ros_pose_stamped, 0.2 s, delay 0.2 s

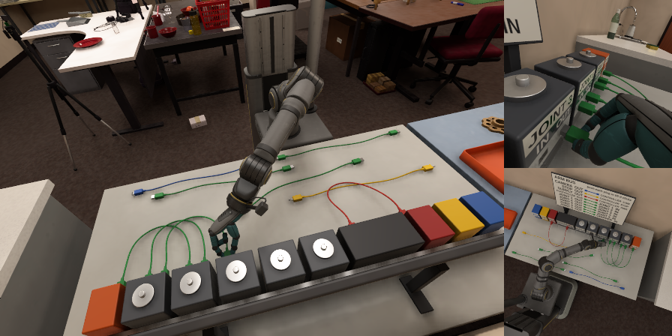R 617 -311 53, 54 -1 -84, 1 -100 2, 3, tips 13 28 104, 13 51 105, 6 37 54. Base. Camera 879 -251 611, -69 7 -72, 20 98 -9
pose: {position: {x: 0.6173, y: -0.3111, z: 0.0533}, orientation: {x: 0.960, y: 0.009, z: 0.280, w: 0.008}}
gripper: {position: 0.0032}
thumb: {thumb_x: 0.0133, thumb_y: 0.0285, thumb_z: 0.1036}
index: {index_x: 0.0130, index_y: 0.0511, index_z: 0.1050}
middle: {middle_x: 0.0059, middle_y: 0.0374, middle_z: 0.0541}
base: {forward: 0.0000, left: 0.0000, turn_left: 0.000}

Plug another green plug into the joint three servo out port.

pose: {position: {x: 0.6289, y: -0.3071, z: 0.0529}, orientation: {x: 0.960, y: -0.020, z: 0.280, w: 0.009}}
gripper: {position: 0.0000}
thumb: {thumb_x: 0.0183, thumb_y: 0.0609, thumb_z: 0.0867}
index: {index_x: 0.0200, index_y: 0.0181, index_z: 0.0850}
middle: {middle_x: 0.0059, middle_y: 0.0378, middle_z: 0.0535}
base: {forward: 0.0001, left: 0.0003, turn_left: 0.000}
